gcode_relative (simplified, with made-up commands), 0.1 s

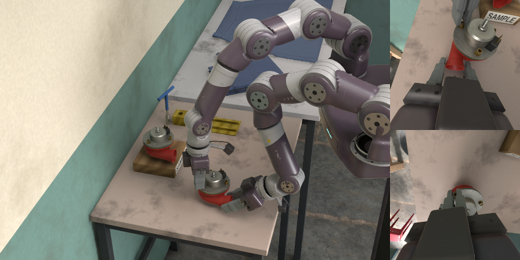R 496 -27 79, 1 0 -100, 11 -99 0, 9. L 407 4 27, 74 -29 -61, -37 -93 -1, 46. Base. Camera 506 1338 1269, 0 -81 -59, -100 2 -3

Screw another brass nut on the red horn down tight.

T1 G91 G1 X-0.1 Y1.8 Z0.1 A0.0 B-0.1 C8.1 S23.9
T2 G91 G1 X0.0 Y0.0 Z0.0 A0.0 B0.0 C0.0 S38.0
